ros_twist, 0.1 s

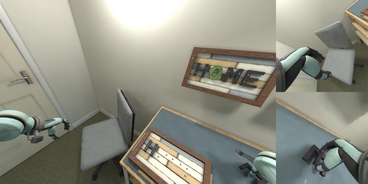R 303 -556 55, -1 0 -100, 27 -96 0, 43, tips 12 13 104, 18 69 106, 3 69 105. L 412 369 208, 0 1 -100, -98 18 0, 41, tips 13 -12 105, 18 -66 105, 3 -66 106. Base. Head 0 27. Camera 133 0 622, 84 0 -54, 0 -100 0

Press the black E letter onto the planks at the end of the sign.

right_twist: {linear: {x: -0.001, y: -0.005, z: 0.006}, angular: {x: 0.00, y: 0.00, z: 0.00}}
right_gripper: {position: 0.029}
right_thumb: {thumb_x: 0.000, thumb_y: 0.000, thumb_z: 0.000}
right_index: {index_x: 0.000, index_y: 0.000, index_z: 0.000}
right_middle: {middle_x: 0.000, middle_y: 0.000, middle_z: 0.000}
left_twist: {linear: {x: 0.000, y: 0.000, z: 0.000}, angular: {x: 0.00, y: 0.00, z: 0.00}}
left_gripper: {position: 0.042}
left_thumb: {thumb_x: 0.000, thumb_y: 0.000, thumb_z: 0.000}
left_index: {index_x: 0.000, index_y: 0.000, index_z: 0.000}
left_middle: {middle_x: 0.000, middle_y: 0.000, middle_z: 0.000}
cmd_vel: {linear: {x: 0.000, y: 0.000}, angular: {z: 0.00}}
head: {pan: 0.00, tilt: 0.00}
